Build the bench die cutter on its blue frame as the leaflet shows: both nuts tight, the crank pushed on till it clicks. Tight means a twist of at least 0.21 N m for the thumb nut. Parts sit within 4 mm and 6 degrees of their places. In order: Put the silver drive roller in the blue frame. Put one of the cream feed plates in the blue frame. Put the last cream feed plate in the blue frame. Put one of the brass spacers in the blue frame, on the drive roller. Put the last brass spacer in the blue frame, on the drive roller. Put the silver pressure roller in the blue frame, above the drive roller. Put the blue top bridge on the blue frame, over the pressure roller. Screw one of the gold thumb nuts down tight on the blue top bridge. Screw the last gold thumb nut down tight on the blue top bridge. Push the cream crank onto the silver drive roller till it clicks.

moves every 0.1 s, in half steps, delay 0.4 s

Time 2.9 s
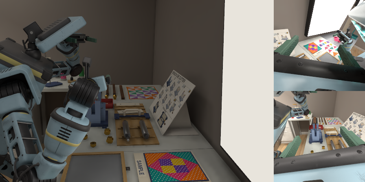C515 R461554479493507599597478509110e427616414 L439523568573507432432498426110e397574660

hold
R500494500 L499494498e494490505
R499478498e494476492 L497478500e482466509
R497462500e491456489 L497460500502500499500e474448513
R497452500500500497500e493448491 L496452498e476442509
R500452500e494448492 L499452498e479444506
R503460500e492452493 L503460500e478452505
R503474500500500503500e490464497 L504474502e477466506
Re490484497 L504494502498500501500e484486505
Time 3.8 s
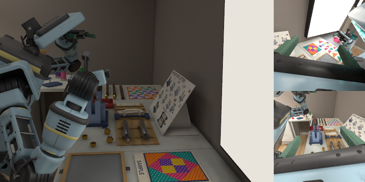C515 R460545478493507599597476509110e427608412 L438513568573507432432499426110e392564662

R501502502
hold
L500496500
hold
hold
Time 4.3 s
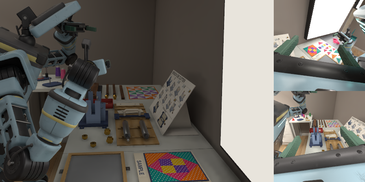C515 R461541479493507599597478509110e424601411 L439510568573507432432497426110e388556663

B500502499
B500507497
B500512495
B500516494
B499520492
B499524490
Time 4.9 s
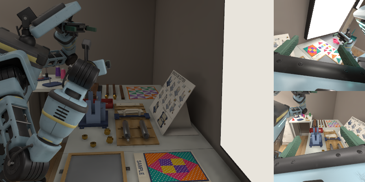C515 R461541479493507599597478508110e424600412 L439509569573507432432498427110e388556664

B499527489
B500530488
B500532487
B500534486
B499536486
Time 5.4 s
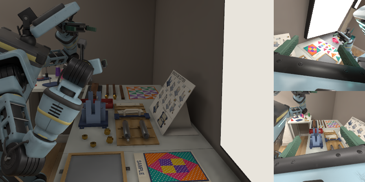C515 R456541486496507600597478506110e416600421 L437509576571507430430498429110e389556674

B499537485
B499537485
B500536485
B500535486
B500533486
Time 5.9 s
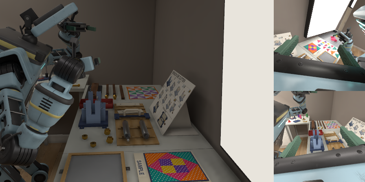C515 R448540498501507600597478501110e405600436 L434509590567507426426498432110e391556690

B499531487
B499528489
B500525490
B500522491
B500518493
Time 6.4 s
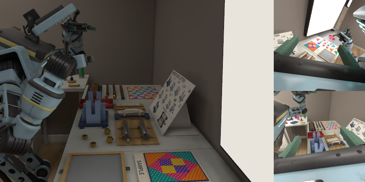C515 R441540512507507599597478495110e394600451 L432509604563507423423498437110e395556706

B500513495
B499508496
B499504498
hold
hold
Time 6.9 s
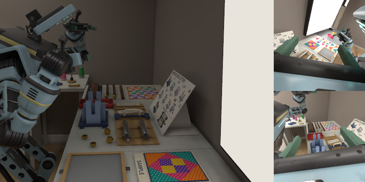C515 R437540521510507599597478492110e389600461 L430509613560507421421498439110e397556715

hold
hold
R502500503
R508502507
R515506509498500501500
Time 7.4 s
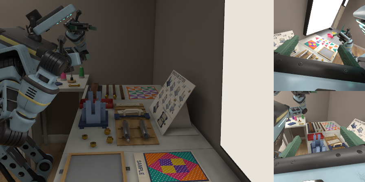C515 R436540521511507599597478491110e388600461 L430509614560507420420498440110e397556716

R520508512
R524508517497498502500e519496505
R529512520497498502500e523496507
R533514525497498502500e522494505
R536518530495498504500e523492507
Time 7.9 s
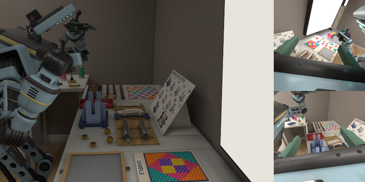C515 R438541523510508599597478492110e389600462 L430509614560507420420498440110e397556716

R539522533492500503500
R543526538492500503500
R544528539490500503500
R545532541488500504500
R545538544487500503500e529482508
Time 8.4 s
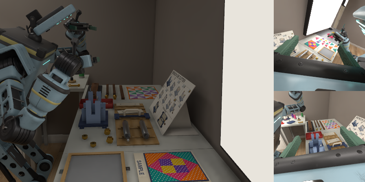C515 R447545530508512599598481495110e396598464 L430509614560507420420498440110e397556716

R545544546486500501500e528478506
R543548545483500501500e528478506
R542552543481500502500e529478508
R544556542480502501500e529476508
R541560536479502499500e528474506
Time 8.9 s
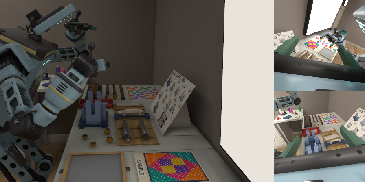C515 R459555542506523597599483497110e404593466 L430509614560507420420498440110e397556716

R538564531476502499500e525474506
R537566527475502497500e523472507
R536566520475502497500e522472505
R534568514473502496500e522472505
R532566508473502496500e519474505
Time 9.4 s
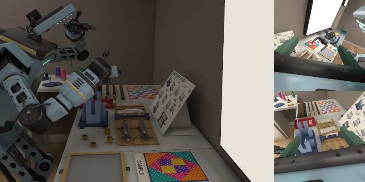C515 R471572554506544590599483501110e412587468 L430509614560507420420498440110e397556716

R531562501475502494500e517472505
R528562493475502494500e515474503
R526558487475502494500e512476503
R526554484475502494500e512476503
R523548481478500495500e510478503
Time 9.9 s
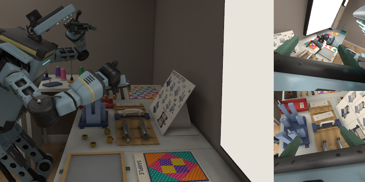C515 R480589558509562578598480504110e418579470 L430509614560507420420498440110e397556716

R519546479481500495500e508480501
R519538479481502495500e506482501
R517532479483502495500e507484502
R513526482486500496500e507484502
R509522483488500497500e503490500
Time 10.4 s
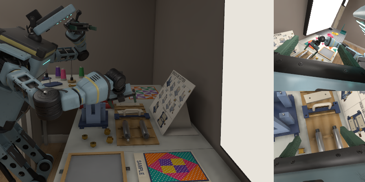C515 R487605553514578561597476509110e421573471 L430509614560507420420498440110e397556716

R507514487490500497500e504492502
R505510491
R503506495497500500500
hold
hold
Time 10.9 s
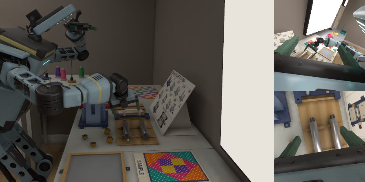C515 R490612549517584551596474512110e423570471 L430509614560507420420498440110e397556716

R497514502500502500460
R494530502500502500460
R494538502500500500460
R494536502500500500460
R494536502500500500472
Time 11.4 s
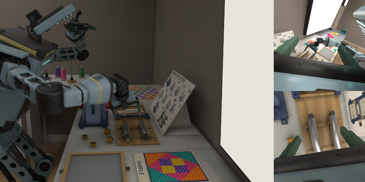C515 R491613548517585549596474512109e423570471 L430509614560507420420498440110e397556716

R494538502
R498552504
R501564504
R501546504
R501520502
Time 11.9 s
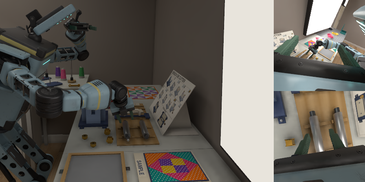C515 R489623548517585549596474512046e421574471 L430509614560507420420498440110e397556716

R501506502
hold
hold
R500500500500502500460
R500500500500502500460
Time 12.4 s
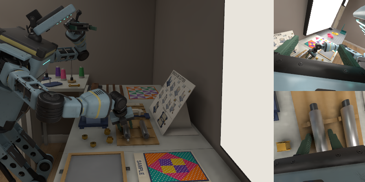C515 R489634549517585549596474512046e421578473 L430509614560507420420498440110e397556716

R500500500500500500460
R498502501500500500468
hold
hold
hold
